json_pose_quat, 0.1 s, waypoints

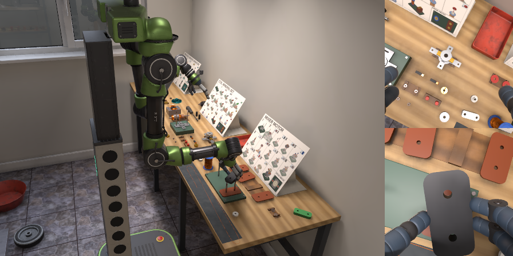R 456 -165 126, 39 6 -92, 41 -91 11, 41, tips 0 -28 145, 12 30 147, -12 31 146. L 476 367 346, 41 13 -90, 41 -91 6, 108, tips 0 63 145, 12 -62 147, -12 -62 147. Base. Camera -198 -1322 1074, 31 83 -47, 94 -34 3
{"right": {"position": [0.456, -0.165, 0.126], "rotation": [0.015, 0.956, 0.215, 0.200], "gripper": 0.041, "thumb": [0.000, -0.028, 0.145], "index": [0.012, 0.030, 0.147], "middle": [-0.012, 0.031, 0.146]}, "left": {"position": [0.476, 0.367, 0.346], "rotation": [0.017, -0.953, -0.211, -0.218], "gripper": 0.108, "thumb": [0.000, 0.063, 0.145], "index": [0.012, -0.062, 0.147], "middle": [-0.012, -0.062, 0.147]}, "base": [0.000, 0.000, 0.000]}

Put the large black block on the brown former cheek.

{"right": {"position": [0.456, -0.163, 0.127], "rotation": [0.007, 0.973, 0.147, 0.178], "gripper": 0.026, "thumb": [0.000, -0.013, 0.140], "index": [0.012, 0.015, 0.143], "middle": [-0.012, 0.021, 0.144]}, "left": {"position": [0.476, 0.366, 0.345], "rotation": [0.018, -0.952, -0.211, -0.219], "thumb": [0.000, 0.064, 0.146]}}
